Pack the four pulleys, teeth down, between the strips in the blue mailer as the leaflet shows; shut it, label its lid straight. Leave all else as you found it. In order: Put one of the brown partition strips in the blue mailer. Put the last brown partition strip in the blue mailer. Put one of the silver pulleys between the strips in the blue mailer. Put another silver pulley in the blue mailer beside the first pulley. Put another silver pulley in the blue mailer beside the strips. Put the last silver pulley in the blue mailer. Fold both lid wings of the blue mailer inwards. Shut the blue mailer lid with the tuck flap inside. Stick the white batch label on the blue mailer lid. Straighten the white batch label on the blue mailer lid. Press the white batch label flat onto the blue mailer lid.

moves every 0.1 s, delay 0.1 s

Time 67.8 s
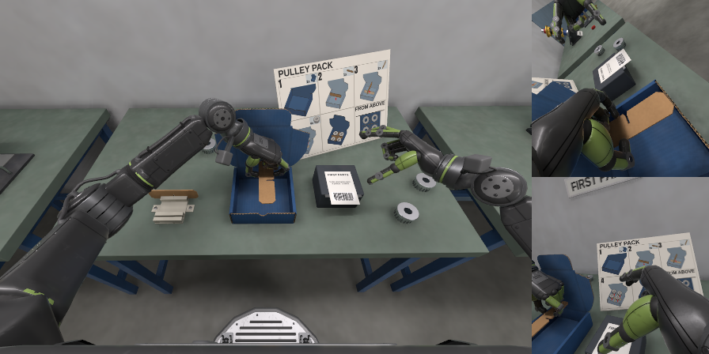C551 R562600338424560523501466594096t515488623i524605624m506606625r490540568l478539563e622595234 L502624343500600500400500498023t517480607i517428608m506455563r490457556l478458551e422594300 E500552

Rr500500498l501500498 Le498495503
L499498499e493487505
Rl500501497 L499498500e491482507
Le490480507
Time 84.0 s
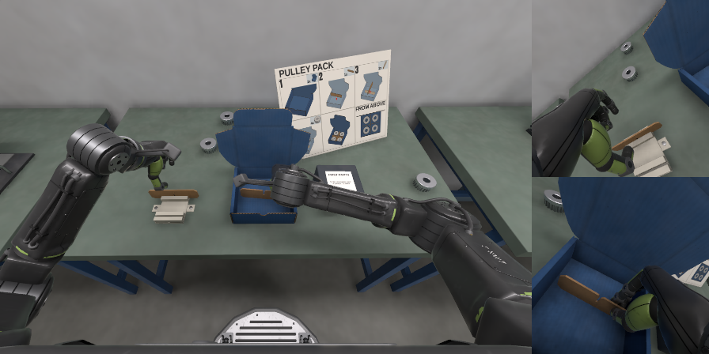C551 R507638340493599508511493599003t516536624i523553626m506556625r489543556l478542551e583600292 L439615339500600500500500400038t515490614i515417615m506457574r490459566l479461559e394606267 E500552

Rt500495500i500509498r500499503l501498505
Rt500500501i501503499r500499506
Rt500502500l500500502
Rr500499505l500501503
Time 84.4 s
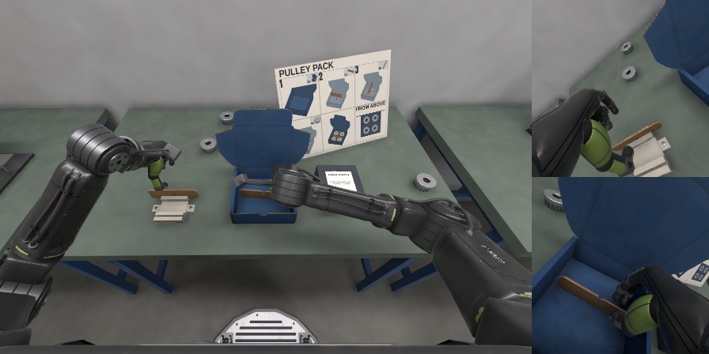C551 R507638340493599508511493599016t515531624i524562625m506562625r490541562l478539556e583600292 L439615339500600500500500400038t515490614i515417615m506457574r490459566l479461559e394606267 E500552

hold
hold
Rr500500501l500500501
hold
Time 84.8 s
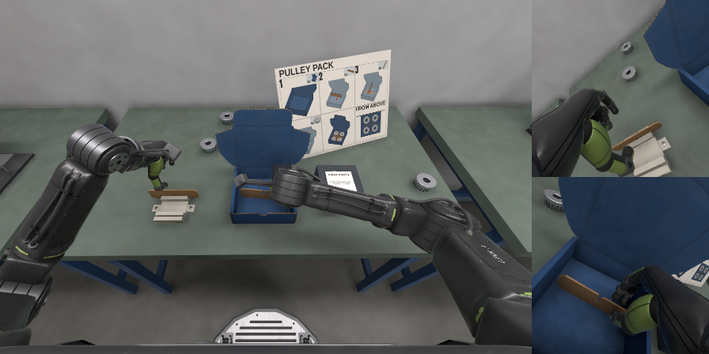C551 R507638340493599508511493599014t515533624i524562625m506562625r490540565l478540558e583600292 L439615339500600500500500400038t515490614i515417615m506457574r490459566l479461559e394606267 E500552

hold
Rl501500501
Lt500503503i501496504m499500506
Lt502510508i503488509m499492527
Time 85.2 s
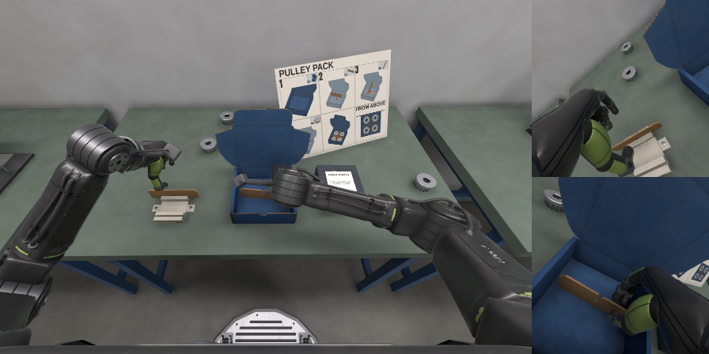C551 R507638340493599508511493599014t516533624i524562625m506562625r490540566l478540559e583600292 L439615339500600500500500400038t515490614i515417615m506457574r490459566l479461559e394606267 E500552

Rl500499501 Lt498517509i505483509m499465546
Lt496518506i505485505m501441542
Lt500511502i503491500m501446523
Lt502506500i504496499m501471504
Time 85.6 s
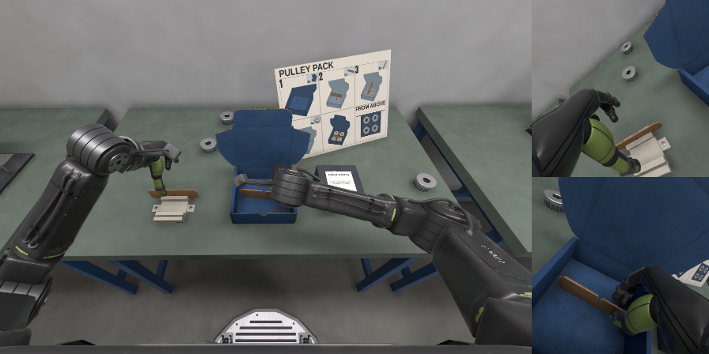C551 R507638340493599508511493599014t516533624i524562625m506562625r490540566l478539560e583600292 L439615339500600500500500400088t513509623i520397625m506414624r490459566l479461559e394606267 E500552

Lt502502500m500488500
hold
hold
R500486499t499495500i500504500m500505500 L501500499t500484502i500517502m500512500
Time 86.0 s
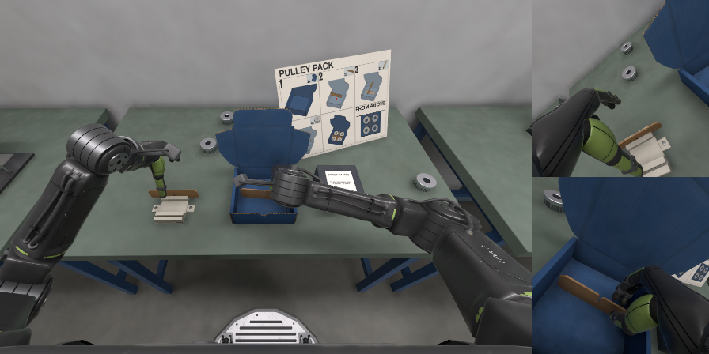C551 R507638340493599508511493599014t516533624i524562625m506562625r490540566l478539560e583600292 L439615339500600500500500400096t515512623i524394624m506394626r490459566l479461559e394606267 E500552

R500471499 L501502499t500484502m500512500
R502462498 L501504499t500486501i500515501m500511500
R505461497499499501500e504483510 L500504499t500492499i500510500m500511500
R512467495499496505500 L501504499t500492499i500510500m500512500
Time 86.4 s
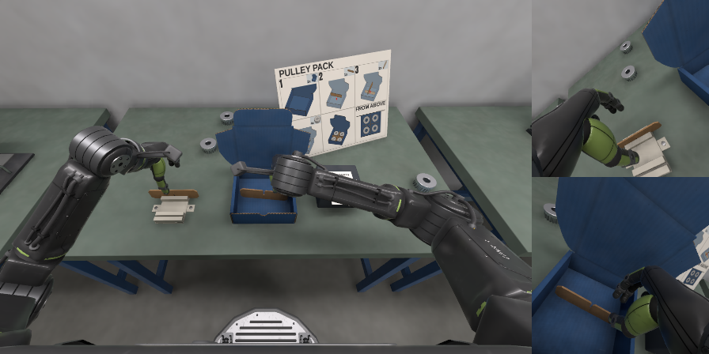C551 R507626340493599508511493599023t515528624i524566625m507566625r490540566l478539560e583596295 L439616339500600500500500400072t515496625i524412626m506406626r490459566l479461559e394607266 E500552

R521476493500494509500 L501505499t500489500i500511500m500512500
R529488491501493512500 L502506499t500488500i500511500m500512500
R534496489501492514500 L501506499t500489500i500512500m500512500
R537500487501492515500 L501507499t500491500i500506500m500513500
